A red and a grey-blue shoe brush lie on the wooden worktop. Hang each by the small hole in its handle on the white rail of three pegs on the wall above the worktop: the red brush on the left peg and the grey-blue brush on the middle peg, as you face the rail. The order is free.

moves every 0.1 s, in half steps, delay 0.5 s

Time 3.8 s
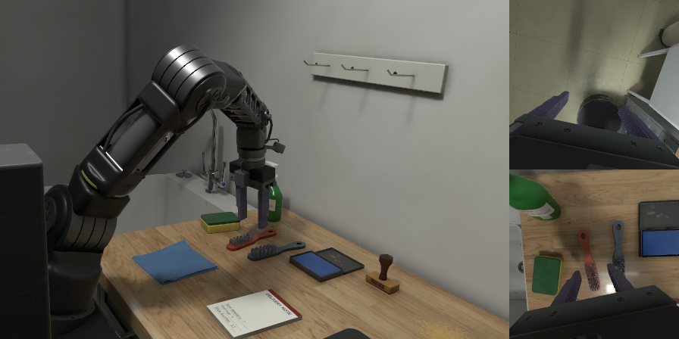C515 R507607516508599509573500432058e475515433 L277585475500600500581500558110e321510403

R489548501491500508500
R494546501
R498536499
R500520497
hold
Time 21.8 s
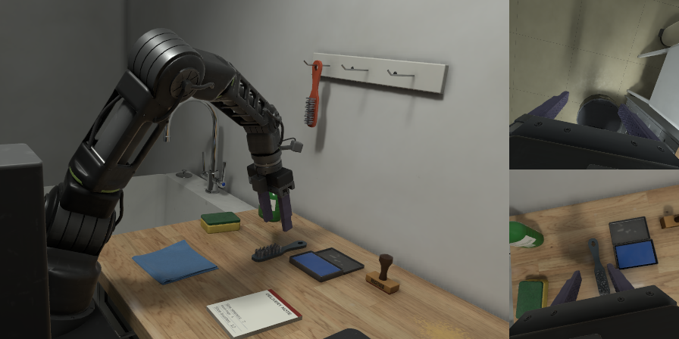C515 R522607507518597514564499423058e470511431 L277585474500600500581500558110e321510403

hold
R498510499498500503500
R497522498495500506500
R497526498492500507500
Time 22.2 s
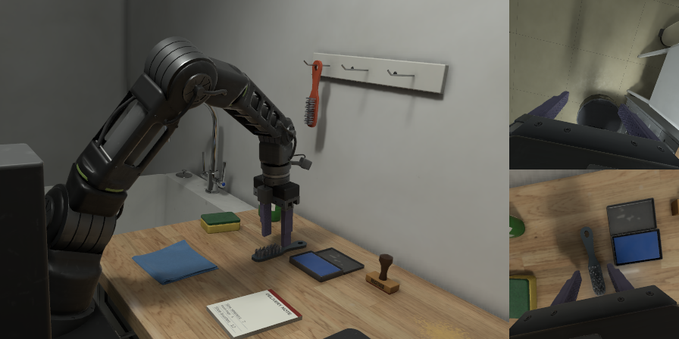C515 R522613505509599508564500423058e471513435 L277585475500600500581500558110e321510403

R496526495491500508500
R498524496494500508500
R497520498495498506500
hold
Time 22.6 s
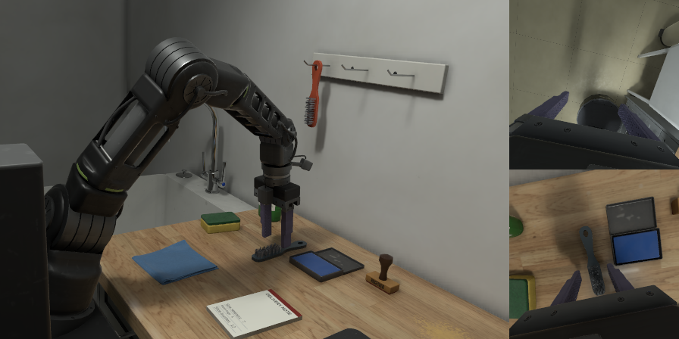C515 R522615505507600507564500423058e473514437 L277585474500600500581500558110e321510403

hold
R500498497
R500498497500500500460
R500498497500500500460
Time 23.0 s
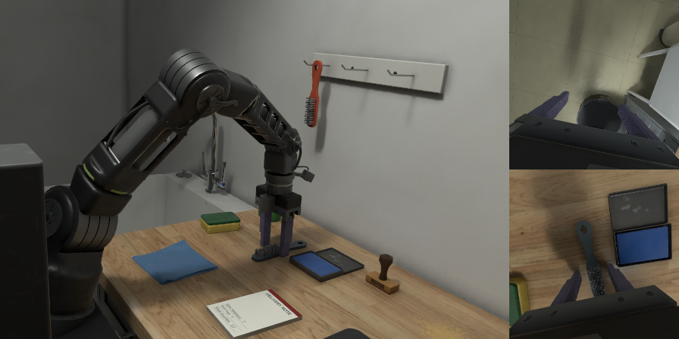C515 R521621504501600501564500423058e478518439 L277585475500600500581500558110e321510403

R500498497500500500460
hold
R498498499500500500460
R498498499500500500461
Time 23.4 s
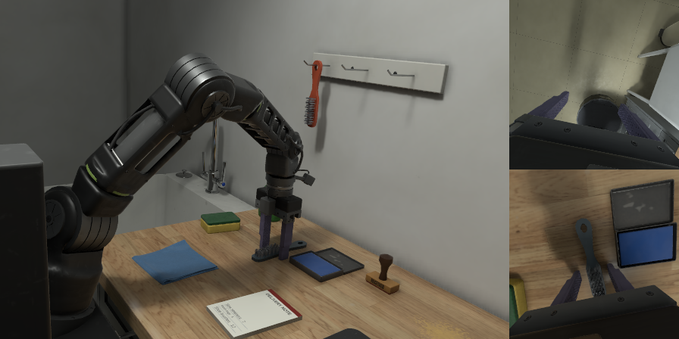C515 R521621504500600500565500424058e479518440 L277585474500600500581500558110e321510403

hold
hold
hold
R500498497
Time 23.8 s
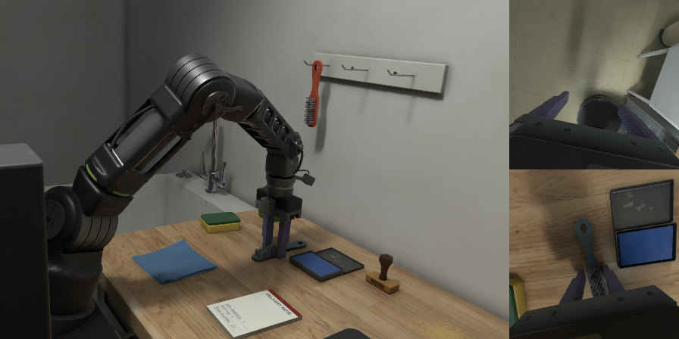C515 R521621504500600500565500424031e479518440 L277585475500600500581500558110e321510403

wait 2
R500474497
R500446497501500498500
R501420498504502495500
R501402498505502494500
R504402498509500489500e464474465
R507406498512500484500e478484443
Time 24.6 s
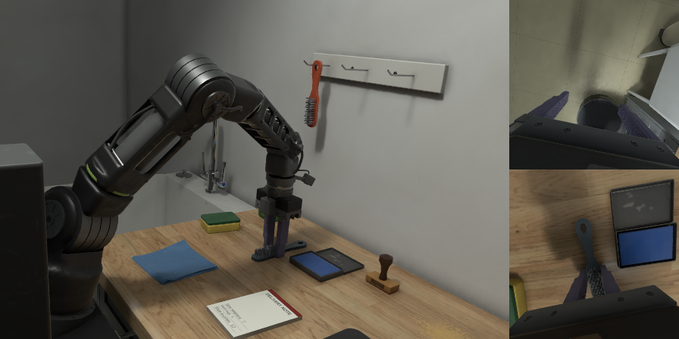C515 R521621504500600500565500424030e478518439 L277585475500600500581500558110e321510403

R511408499517502478500e482492428
R513410500521502473500
R516410499523502470500
R516410499523502470500
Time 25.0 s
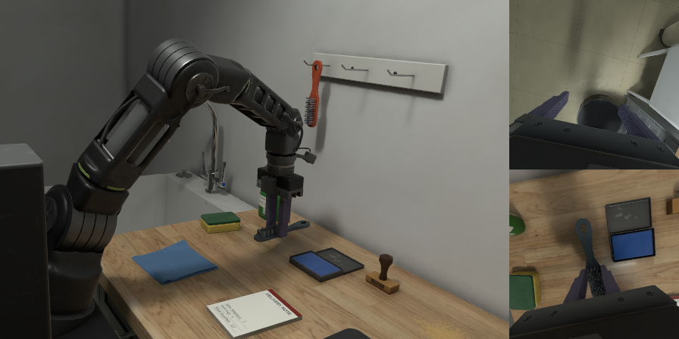C515 R521603504505600503564499423030e469511435 L277585475500600500581500558110e321510403

R514412501523502470500
R514410501523502470500
R514410501523502470500
R513410500523502470500e475508453
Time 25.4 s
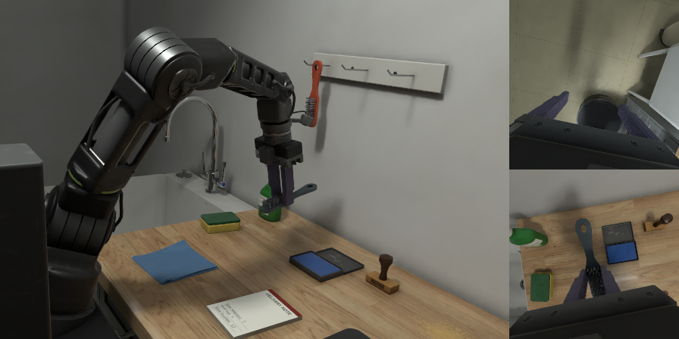C515 R524583505523596517563498422030e464510419 L277585474500600500581500558110e321510403

R513410500525502471500
R514410498525502471500
R514408498523502470500
R513408500523502470500
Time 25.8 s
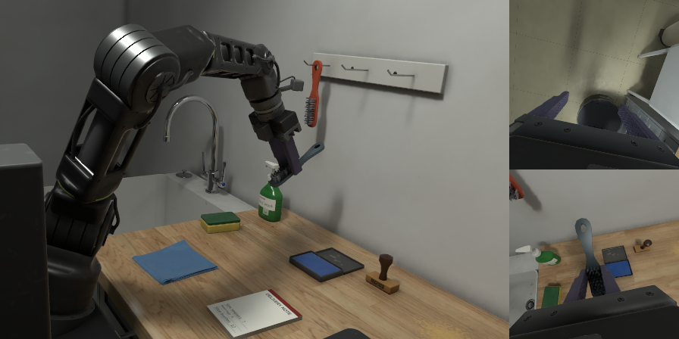C515 R528563505545583532561498421030e457510407 L277585474500600500581500558110e321510403

R511410499525500471500
R511412499524500473500
R508426499518500476500e481502485
R507446498513500483500
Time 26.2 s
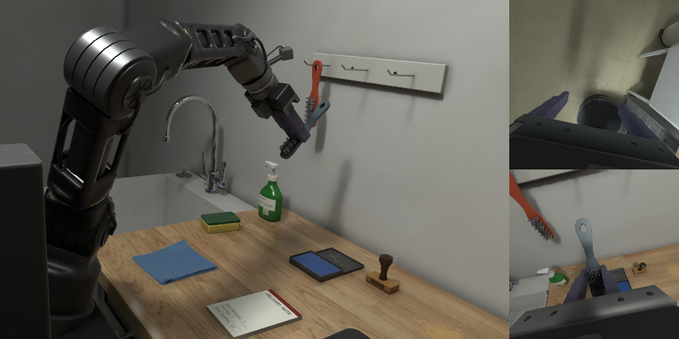C515 R531543505562564545559498420030e451512399 L277585474500600500581500558110e321510403

R504470498507500490500
hold
R501498498501502498500
hold
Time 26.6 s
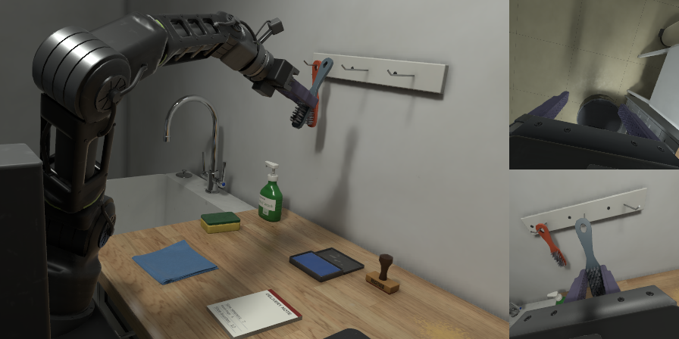C515 R533524505574542553559499419030e446512394 L277585474500600500581500558110e321510403

hold
hold
hold
hold
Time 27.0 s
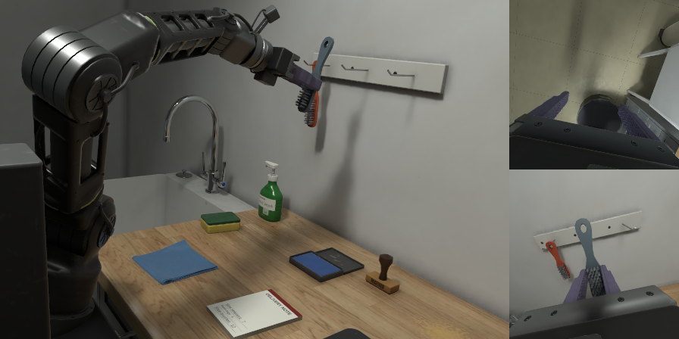C515 R534518505576534555559499419030e444512394 L277585474500600500581500558110e321510403

R500500500
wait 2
R514512508
R528524519502500501500
R536532525
R536532525
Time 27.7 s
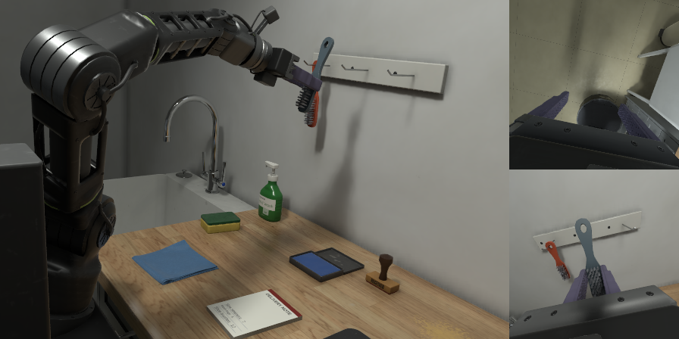C515 R534519505577534554558499419030e444512394 L277585474500600500581500558110e321510403

R530524520
R520516513501498498500
R515514509
R514514508501500498500
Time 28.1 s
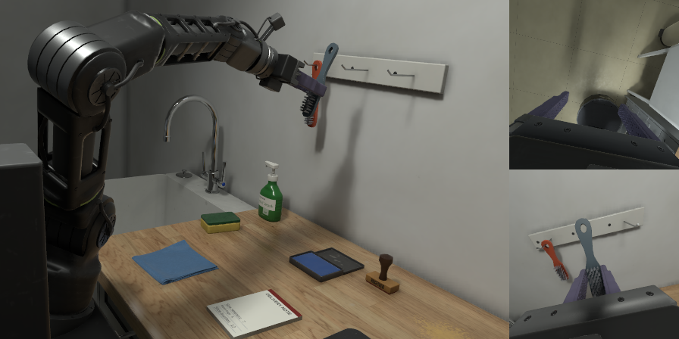C515 R539523509576535554558500419030e446510399 L277585474500600500581500558110e321510403

R515512509
R515512509501500498500
R518508509504500495500
R520506510506500492500
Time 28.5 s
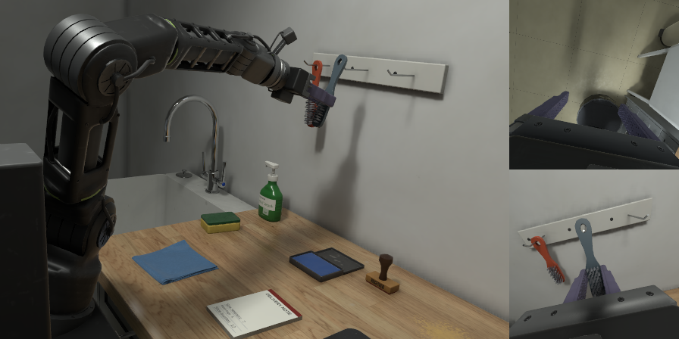C515 R544528513576534555559500419030e447508404 L277585474500600500581500558110e321510403

R522506514510500487500e494490531
R523506515511500486500e513498520
R525504517512500484500e539510505
R525502517512500484500e559520492
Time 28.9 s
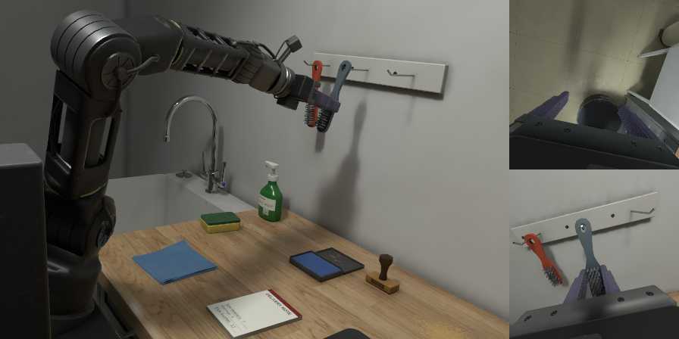C515 R548531516577532556558500419030e447506409 L277585474500600500581500558110e321510403

R525500519513500483500e565526492
R525500517513500483500
R522500514511500486500
R517500511509500489500
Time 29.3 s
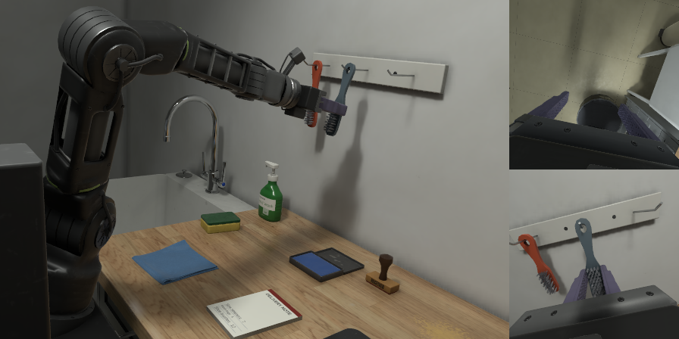C515 R554533519580520557558500419030e450505413 L277585474500600500581500558110e321510403

R506498505505500494500
R500498500
hold
hold
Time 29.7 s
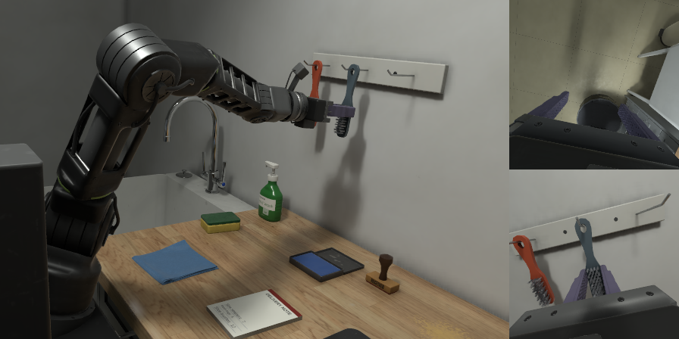C515 R559534524581505558558501419030e463511413 L277585474500600500581500558110e321510403

hold
hold
hold
R498496496
hold
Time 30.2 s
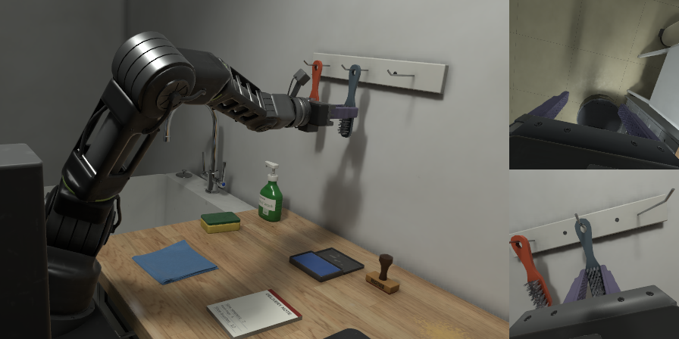C515 R560534525581502558558501419030e465512413 L277585474500600500581500558110e321510403

hold
hold
R498498499500500500528
hold
R500498497
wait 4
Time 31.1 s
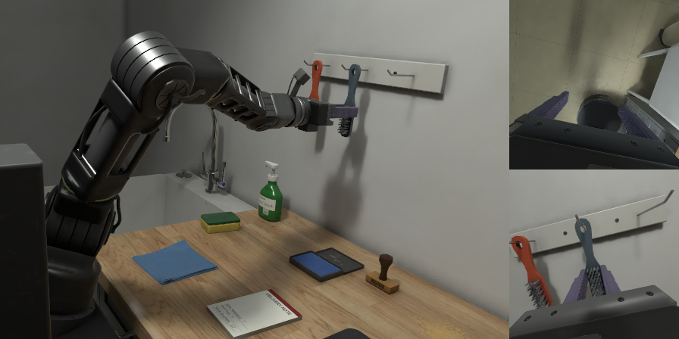C515 R560533525581502558558501419030e465512413 L277585474500600500581500558110e321510403

hold
R489500491
R473502479
R454506465
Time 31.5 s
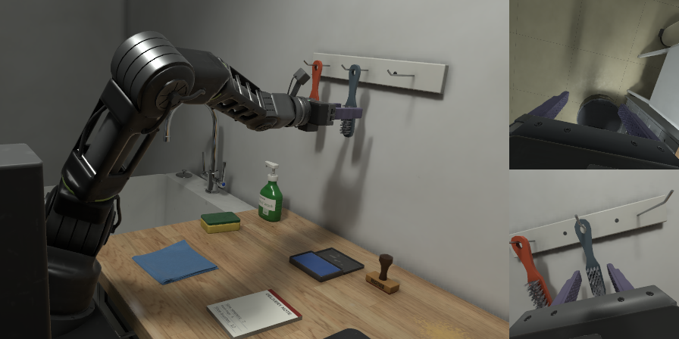C515 R560533524581502558558501419058e465512413 L277585474500600500581500558110e321510403

R438508452e469508441
R429508445e459510436
R429510445e456512436
R438508452e459514446
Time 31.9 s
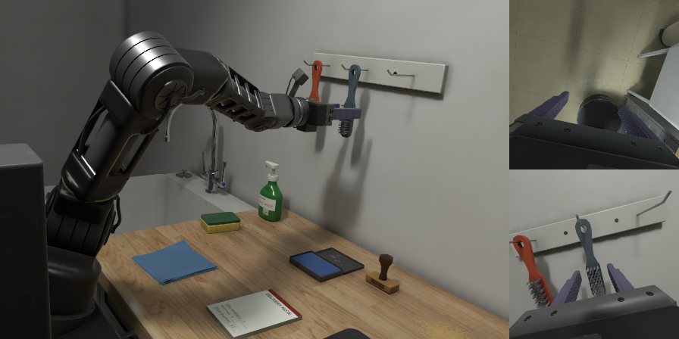C515 R557534523581502558558501419058e464512410 L277585475500600500581500558110e321510403

R453506466e468512460
R471504478e478508476
Re490504490
hold
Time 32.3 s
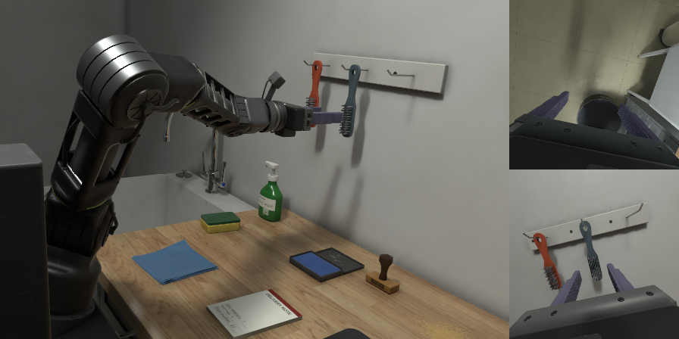C515 R543536512581502558558501419058e456514396 L277585474500600500581500558110e321510403

R500500500
hold
hold
hold
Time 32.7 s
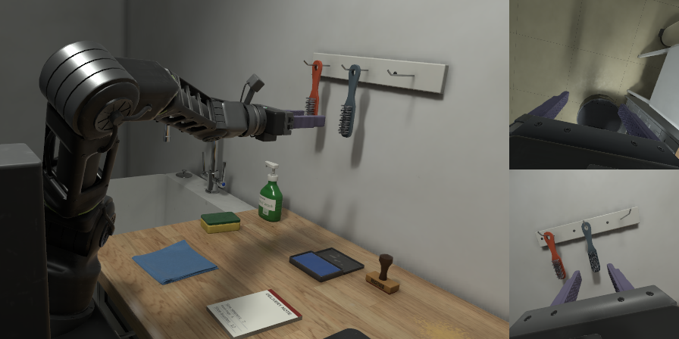C515 R536537507581502558558501419058e451516390 L277585474500600500581500558110e321510403

hold
hold
hold
hold
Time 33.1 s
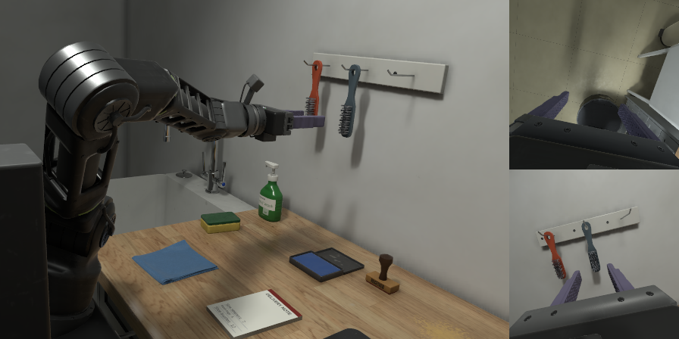C515 R536537507581502558558501419058e451516391 L277585474500600500581500558110e321510403

hold
hold
hold
hold
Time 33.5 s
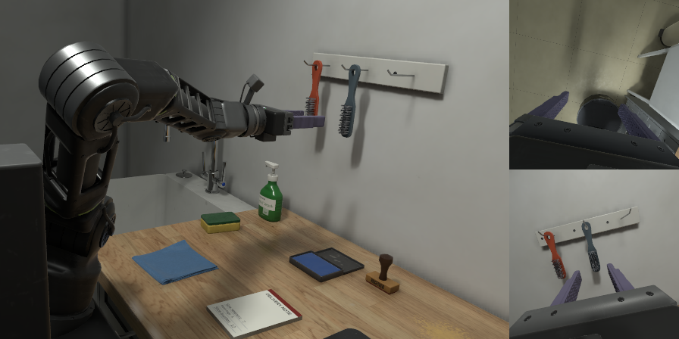C515 R536537507581502558558501419058e451516391 L277585474500600500581500558110e321510403

done
